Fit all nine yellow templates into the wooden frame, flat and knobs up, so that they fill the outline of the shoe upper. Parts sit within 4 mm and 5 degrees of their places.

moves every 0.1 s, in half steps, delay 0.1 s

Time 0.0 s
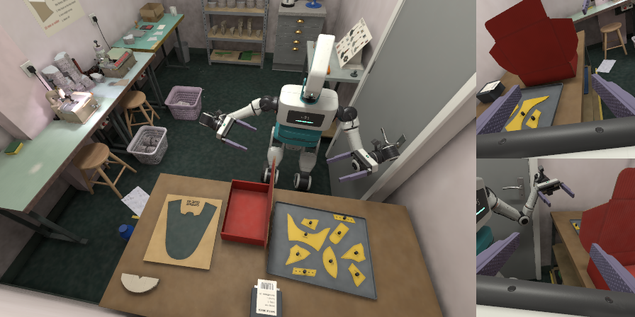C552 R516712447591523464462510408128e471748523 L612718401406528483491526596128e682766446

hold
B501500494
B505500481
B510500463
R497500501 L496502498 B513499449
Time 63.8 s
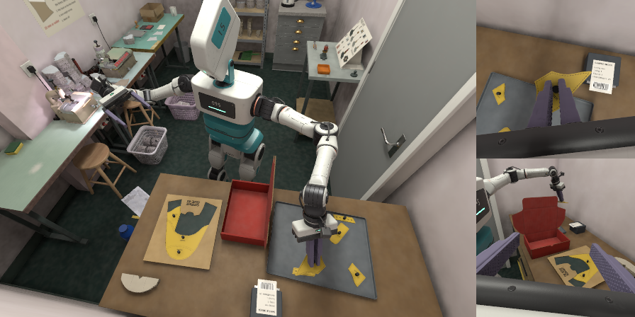C552 R384664440579523443439510421128e360700525 L560700293512586451403500476011e581651395

L408462512500472500500
L406468515500470500500
L404476519500470500500
L402484523500472500500
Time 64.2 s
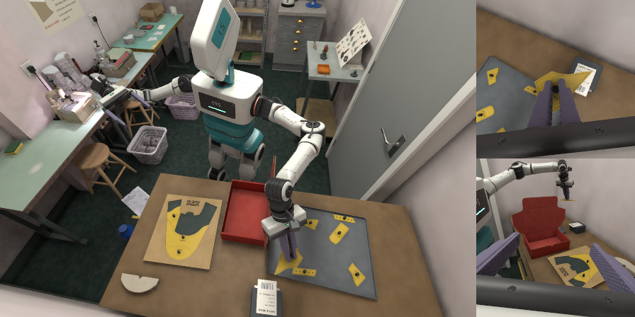C552 R384664440579523443439510421128e360700525 L539691296522586455411500455011e565643388

L401494529498474499500e413478485
L402502534498476499500
L407512539500478500500
L409524542502480501500
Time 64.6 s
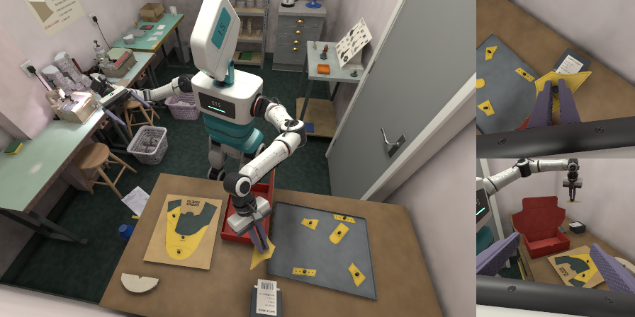C552 R384664440579523443439510421128e360700525 L514689303533586460423500436011e541639385

L412532546500482500500
L415540550500484500500
L421546551500488500500
L427552552500490500500
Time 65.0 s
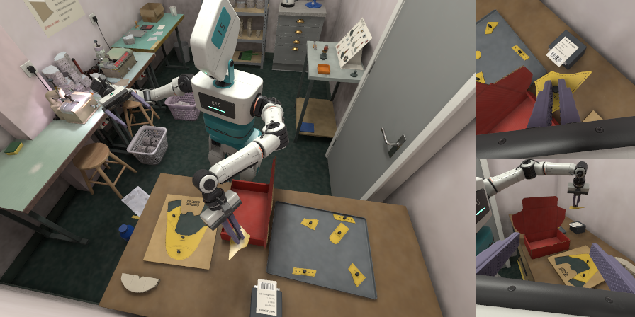C552 R384664440579523443439510421128e360700525 L495697314538586465432500426011e527642384

L432558555500492500500
L436562557500494500500
L439566556
L443570556502498501500
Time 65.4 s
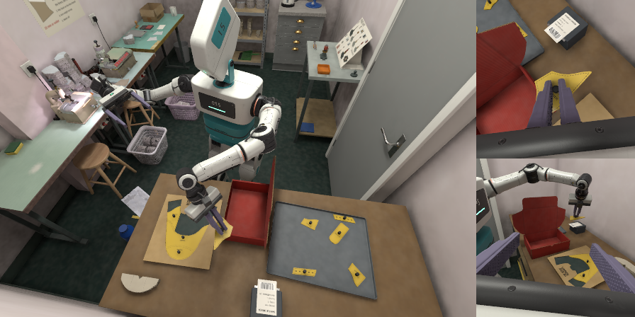C552 R384664440579523443439510421128e360700525 L482708325540585467436500423011e520645384

L448572556
L450574555500500500500e459524505
L453576554500502500500
L455578555500504500500
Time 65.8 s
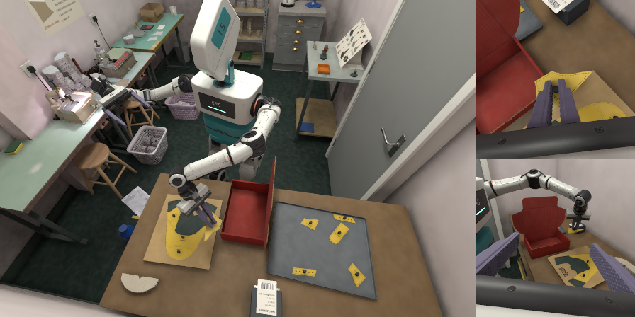C552 R384664440579523443439510421128e360700525 L469726339541585467437500422011e510653385

L457580552500506500500
L458582553502508501500
L461584552502510501500
L466582547499512502500
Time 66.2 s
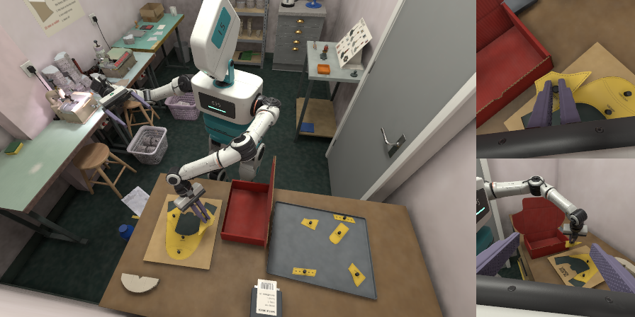C552 R384664440579523443439510421128e361700525 L461742349539585466434500425011e503660387

L471568537499510502500
L479552527502508501500
L488538514
L496528503500502500500
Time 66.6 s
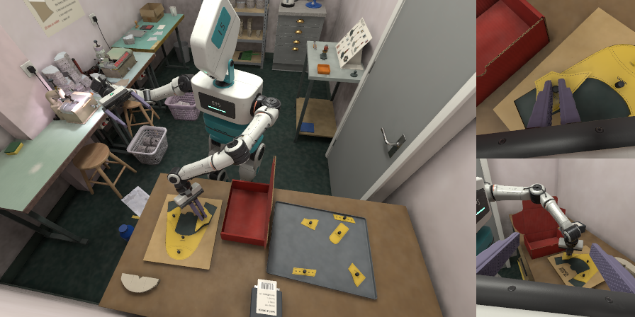C552 R384664440579523443439510421128e360700525 L454758358537585463428500430011e497668389

L500520500
L500512500
L500506500
hold
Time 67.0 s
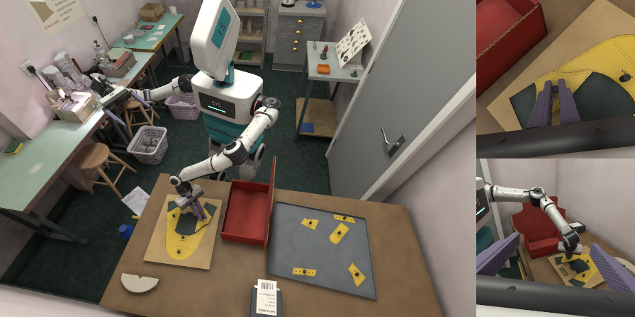C552 R384664440579523443439510421128e360700526 L454763358536585463428500431011e496671390

hold
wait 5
L502500501
L502502501
L500504500
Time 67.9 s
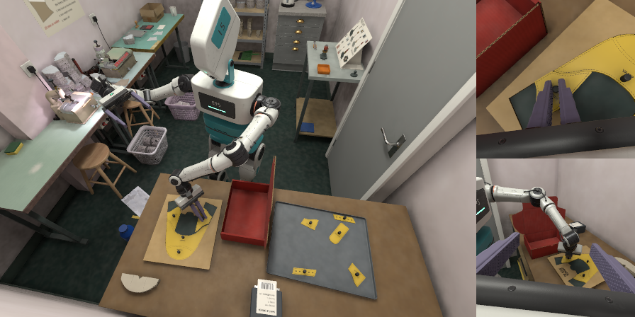C552 R384664440579523443439510421128e361700525 L454763358536585463428500431011e496671390

L500506500
L500506500
L500506500
L499504497
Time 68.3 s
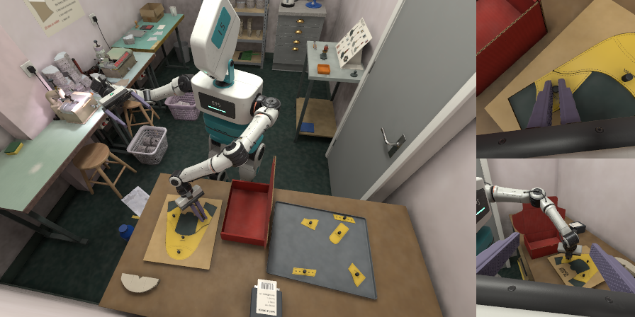C552 R384664440579523443439510421128e361700525 L454764358536585463428500431011e496672390

L499504497
hold
hold
L502500501500500500500
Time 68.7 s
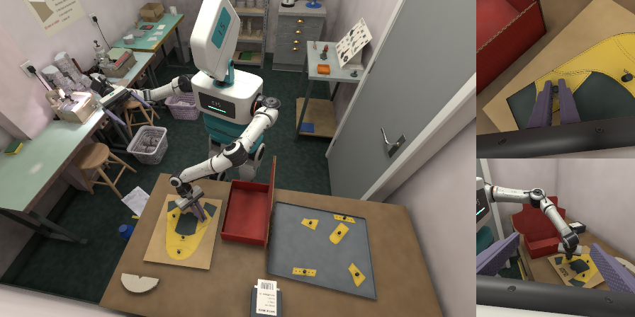C552 R384664440579523443439510421128e361700525 L454765358536585462428500431011e496673390

hold
L500500500500500500512
hold
hold
hold
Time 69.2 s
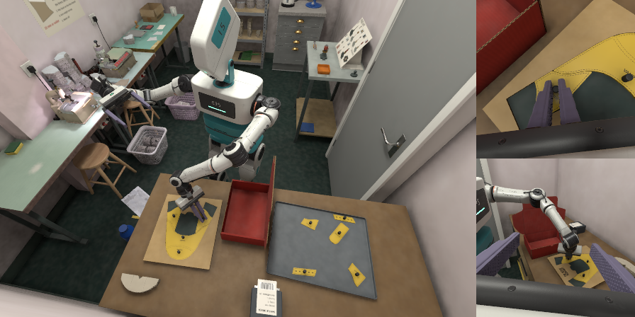C552 R384664440579523443439510421128e361700525 L454765358536585462428500431013e496673390

hold
hold
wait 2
L500482500
L504464497500498500505
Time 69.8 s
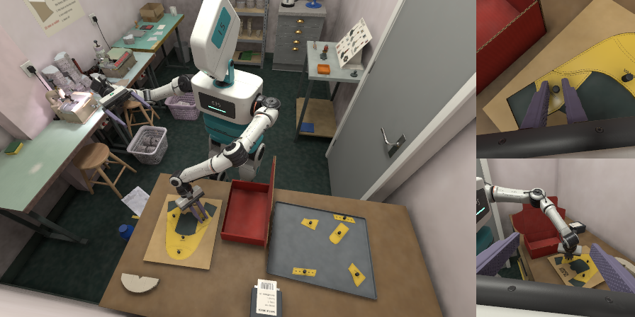C552 R384664440579523443439510421128e361700525 L454764358536585462428500431023e496673390

L514452487500494500500
L529448475500490500500
L542436464500486500500
L550424457500484500500
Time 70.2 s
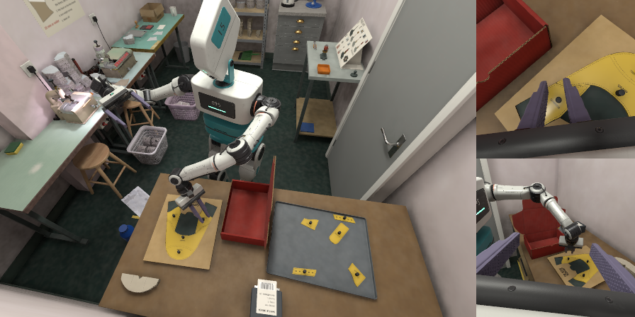C552 R384664440579523443439510421128e361700526 L458753354538585464432499427028e500666388

L555420452501482498500
L555420452501482498500
L555422452500484500500
L558424451500486500500
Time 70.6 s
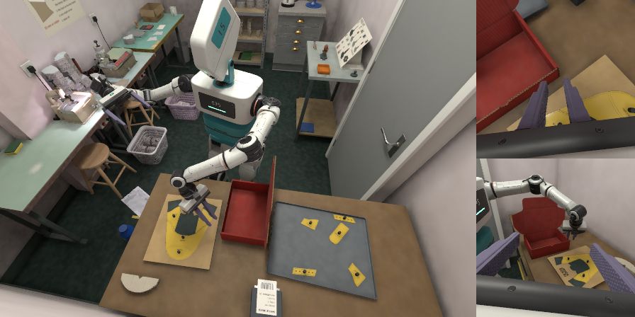C552 R384664440579523443439510421128e361700526 L472733342542585470443500418028e512655384

L560424451499488497500
L562426451499490497500
L563428450500490500500
L563428450500490500500
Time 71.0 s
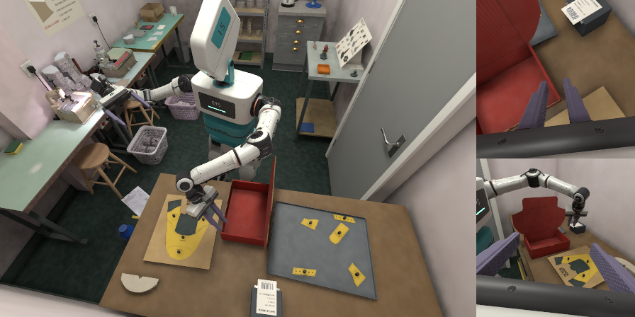C552 R384664440579523443439510421128e361700525 L483719333545585473449500414028e519650383

L567430452499494497500
L569434451499496497500
L573438448498496499500
L575442449498498499500
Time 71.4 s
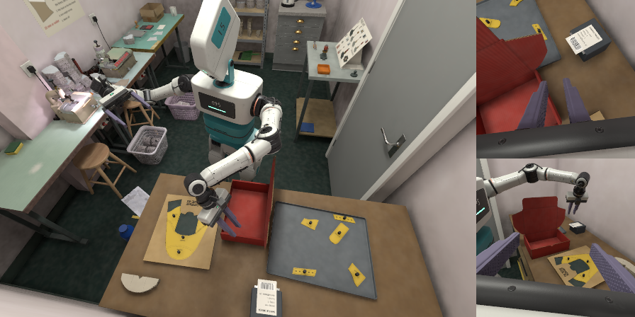C552 R384664440579523443439510421128e361700526 L500702320546585476454500411028e528643383

L579446449499502497500
L581450450499504497500
L585458450498506499500
L590466450498510499500e543488505
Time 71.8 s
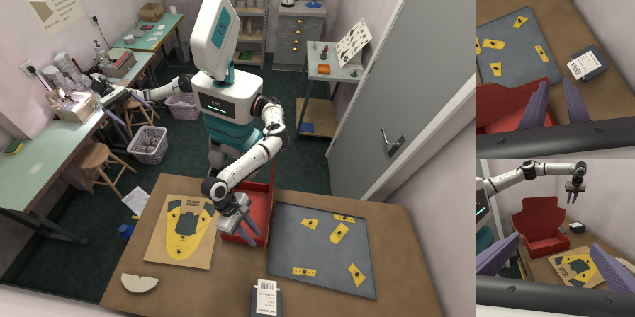C552 R384664440579523443439510421128e361700526 L516692310547585475452501412028e533641384

L595478453498514499500e552490505
L596490456496516498500
L598502461496518498500
L598514464499522497500
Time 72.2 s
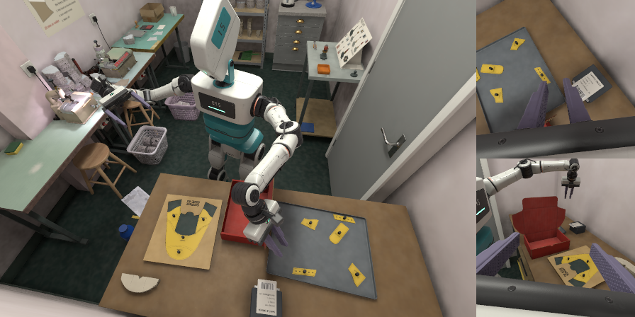C552 R384664440579523443439510421128e360700525 L540688299544584468441500419028e548640385

L598526469499524497500
L596536474498524499500
L593546479498524499500
L589554482498526499500
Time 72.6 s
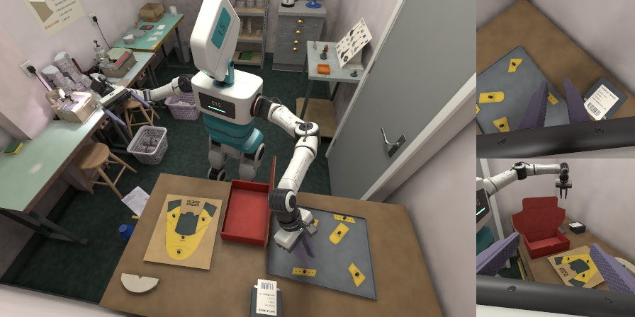C552 R384664440579523443439510421128e360700525 L559694293539583461429500430028e562644387

L587560485498524499500
L584564491498522499500
L581568493498522499500
L580570495497522501500
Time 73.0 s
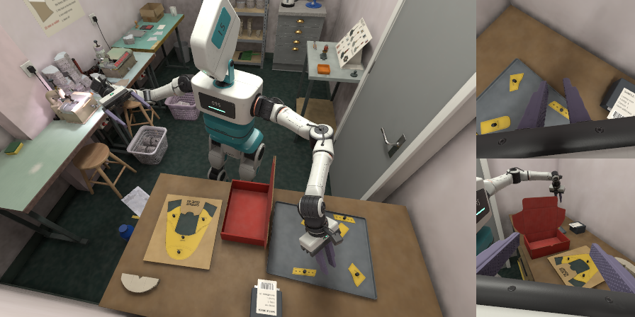C552 R384664440579523443439510421128e360700525 L580710290531583453416501446028e581654394

L578572498497520501500
L576574502498518499500
L574576505498516499500
L573578507498514499500
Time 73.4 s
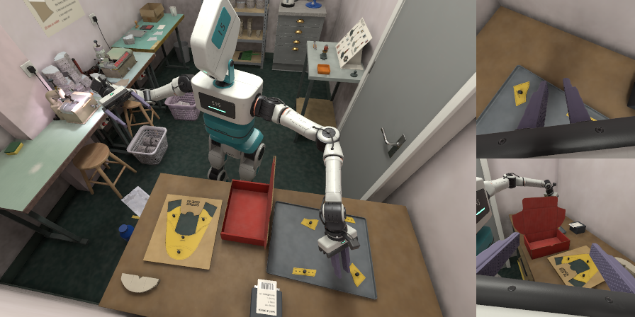C552 R384664440579523443439510421128e360700525 L595725290525582449410500457028e588660398

L572578509498512499500
L570578513498512499500
L570580517497510501500
L568578521497506501500
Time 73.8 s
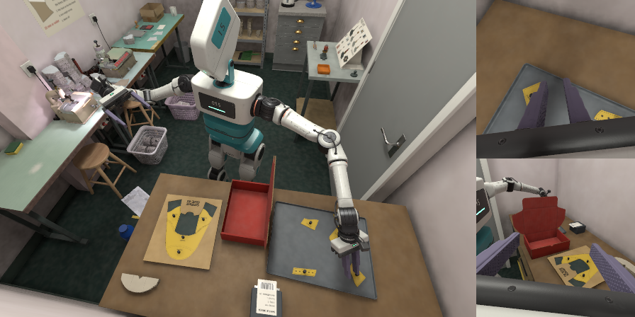C552 R384664440579523443439510421128e360700525 L613745293519581445406500466028e592669402

L561566521498502499500
L549554519
L536540517
L525528513498498499500
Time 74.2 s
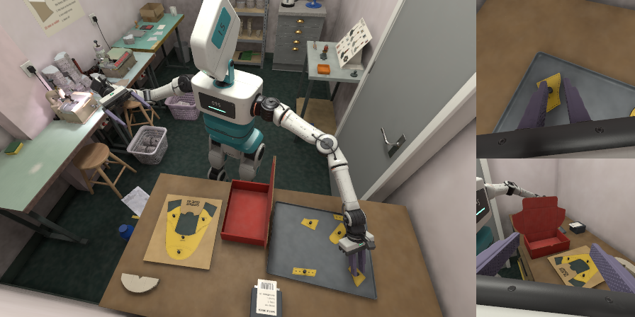C552 R384664440579523443439510421128e360700525 L624756297519581444405500467028e592673401

L513516509
hold
L500500500
hold
L501502498
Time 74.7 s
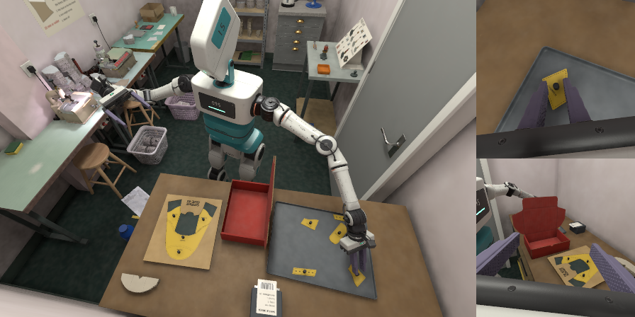C552 R384664440579523443439510421128e360700525 L626759298520580444406500467028e592675402

L501512494
L504520488
L504524488
L502526492
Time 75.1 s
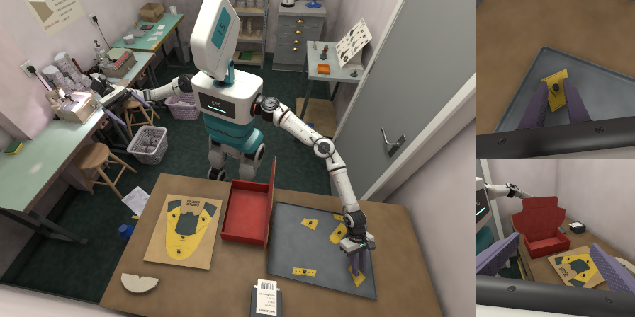C552 R384664440579523443439510421128e360700525 L627762296520580444406500467028e588680399

L501520494
L502514496
hold
L500502500
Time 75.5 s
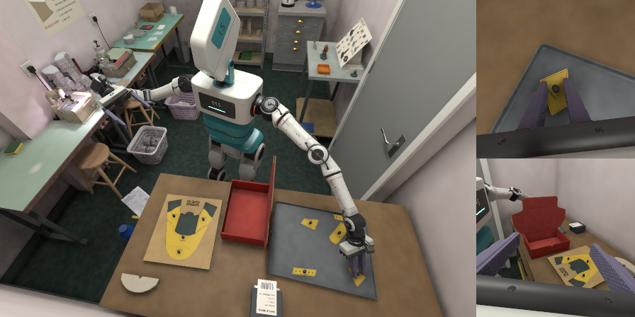C552 R384664440579523443439510421128e360700525 L627766296520580444406500467028e584684397

hold
L502500501500500500472
hold
L500500500
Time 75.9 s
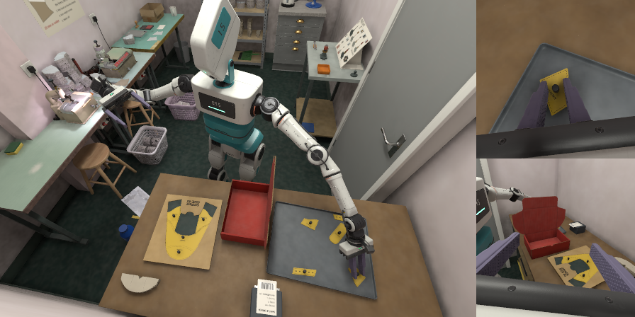C552 R384664440579523443439510421128e360700525 L627766296520580444406500467028e584684397

hold
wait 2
L500498500
L500486500
L500472500
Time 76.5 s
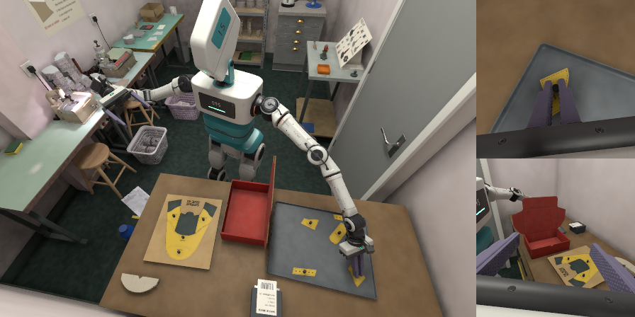C552 R384664440579523443439510421128e360700525 L627766296520580444406500467012e584684397

L500464500
L500464500
L499478502
hold
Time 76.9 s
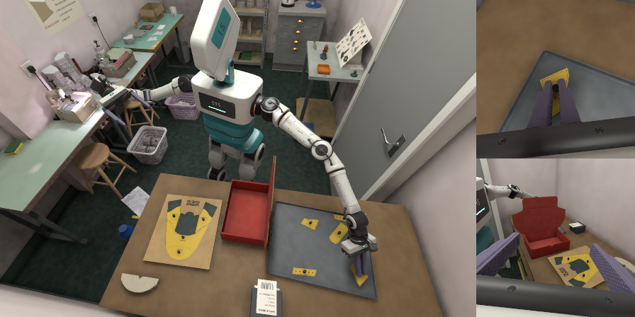C552 R384664440579523443439510421128e360700525 L627759296520580444406500467012e588678399

hold
hold
L481480490
L456460481502502501500
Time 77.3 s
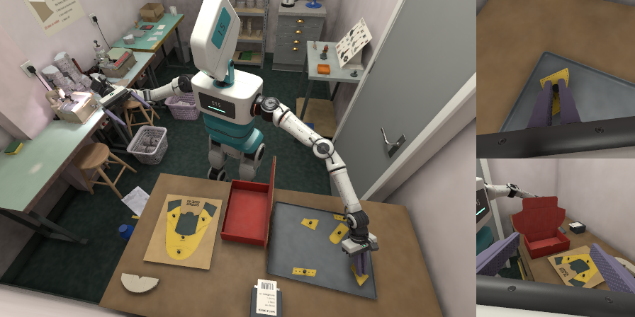C552 R384664440579523443439510421128e360700525 L625757295520580444406500467012e589676399

L437444478
L426434477502500501500
L424428480502498501500
L424426485
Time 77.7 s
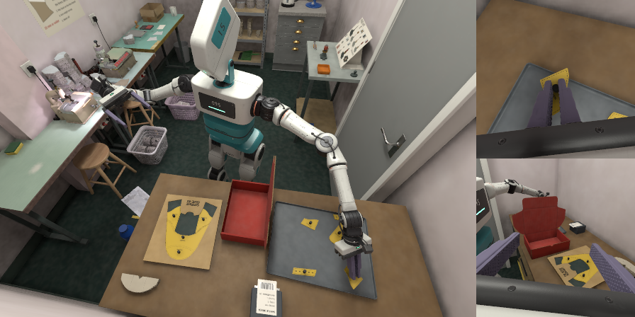C552 R384664440579523443439510421128e360700525 L610743290519581445406500467012e590668400

L422424488500498500500
L423424491502496501500
L421426494502496501500
L420426496500494500500
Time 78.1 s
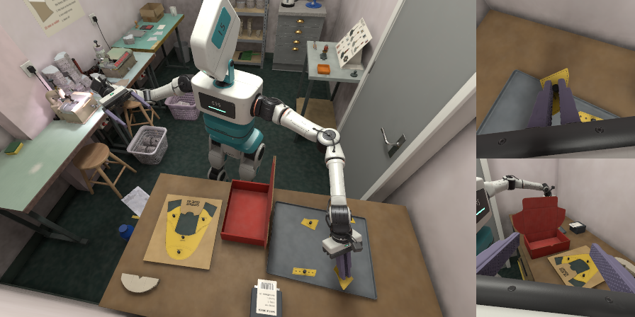C552 R384664440579523443439510421128e360700525 L595728288520582446406500465012e589664399

L421426499500494500500
L421428503502494501500
L419430507502492501500e469462481
L416432509502490501500
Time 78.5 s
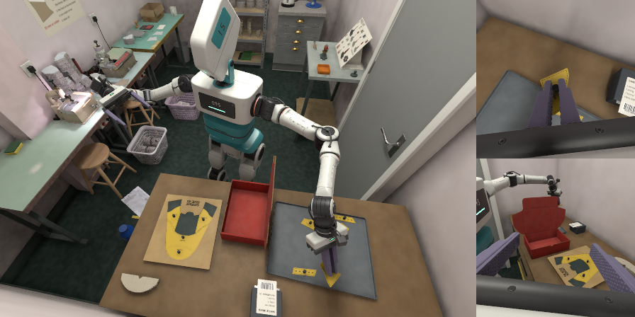C552 R384664440579523443439510421128e360700525 L578711289523582447408500460012e586658397

L416434514501488498500
L414438517501486498500
L412442521500484500500
L412448525500484500500
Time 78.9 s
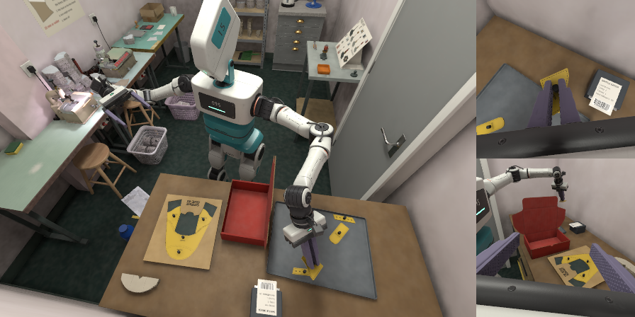C552 R384664440579523443439510421128e360700525 L556695293529582450413500450012e574648391

L409456531500482500500
L406462536502480501500
L406474541502480501500e433466485
L406484545500480500500
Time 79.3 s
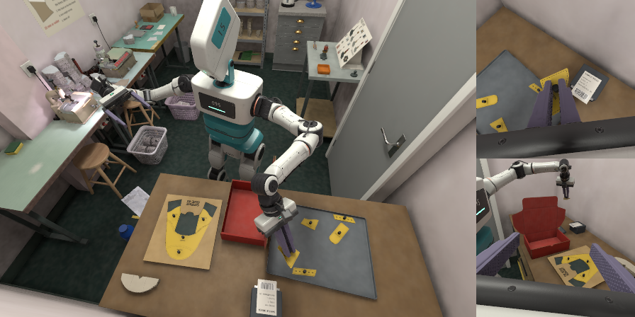C552 R384664440579523443439510421128e360700525 L536687301536582455422500438012e561641388

L407496550500478500500
L407508555500478500500e426482490
L411518557501478498500e426486495
L414526559501480498500
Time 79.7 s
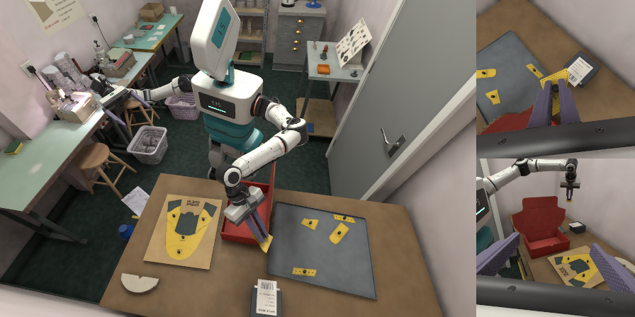C552 R384664440579523443439510421128e360700525 L515688313544581461433500426012e545637386

L419538559500482500500
L422544558500482500500
L425550560502484501500
L427554561502486501500
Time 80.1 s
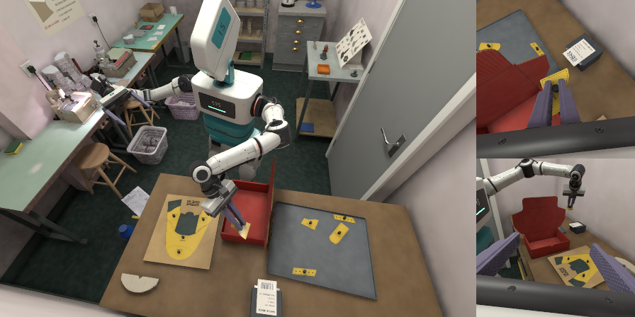C552 R384664440579523443439510421128e360700525 L498697326549581467444500417012e531640384

L431558561500490500500
L434562560500492500500
L438566557500494500500
L441568559500494500500
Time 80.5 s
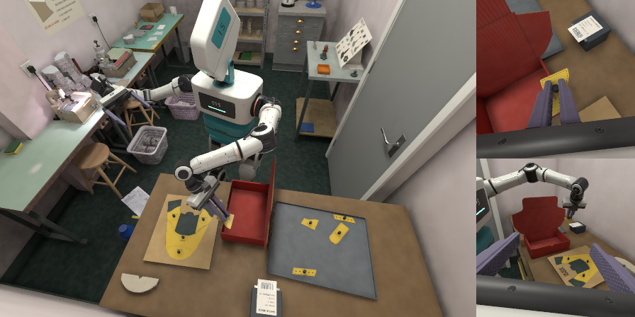C552 R384664440579523443439510421128e360700525 L483711340551580470450500414012e519646384

L446572559
L448574559
L451576558502504501500
L456580558500506500500e459534510
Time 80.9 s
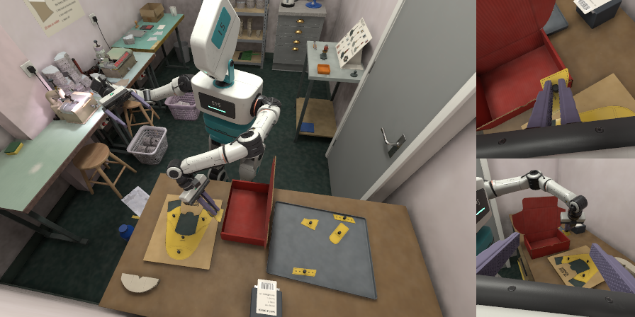C552 R384664440579523443439510421128e360700525 L471727353552580471450500413012e508654385

L460582558500506500500e459534512
L465584558502510501500
L470586556501512503500
L475584555499514502500
